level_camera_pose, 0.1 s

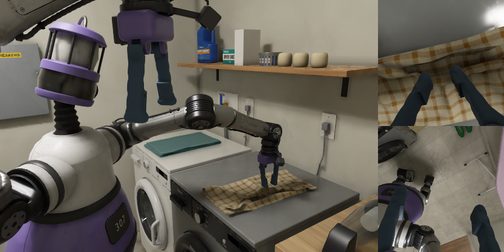R -54 73 392, 0 100 0, -26 0 -97, 100. L 302 517 1002, 2 100 -5, -89 0 -45, 29. Camera 582, -1 26 96, 100 3 0
R487518348500600500474500403100 L576629501502600495411500455029

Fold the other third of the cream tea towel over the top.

L575636500502600495411500455029
